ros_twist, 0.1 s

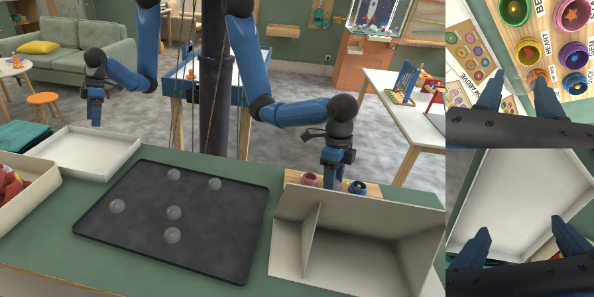R 478 -145 134, 31 5 -95, 39 90 18, 94. L 297 699 125, 3 16 -99, -98 18 0, 47. Base. Camera 994 745 625, -71 -44 -55, -55 84 4

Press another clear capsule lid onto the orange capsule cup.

right_twist: {linear: {x: 0.000, y: 0.000, z: 0.000}, angular: {x: 0.00, y: 0.00, z: 0.00}}
right_gripper: {position: 0.094}
left_twist: {linear: {x: -0.109, y: 0.165, z: -0.045}, angular: {x: 0.00, y: 0.00, z: 0.00}}
left_gripper: {position: 0.035}
cmd_vel: {linear: {x: 0.000, y: 0.000}, angular: {z: 0.00}}
